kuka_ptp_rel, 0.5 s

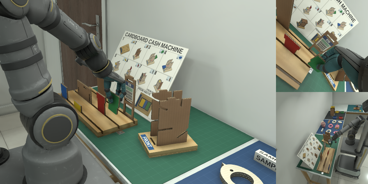R joints -1 -19 40 140 -18 30 56, 323 189 97, -7 2 -100, 100 1 -7, 3, tips 12 32 104, 18 46 105, 4 48 105. Torso joints 486. Base. Camera -80 -546 473, 52 76 -38, 83 -55 3

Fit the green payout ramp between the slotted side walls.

PTP_REL {A1 4.48, A2 24.59, A3 -15.26, A4 -26.93, A5 8.01, A6 12.09, A7 -24.78}
GRIP(0.0)
SET_thumb({thumb_x 0.8, thumb_y -0.4, thumb_z 1.1})
SET_middle({middle_x 0.0, middle_y -1.1, middle_z 0.4})
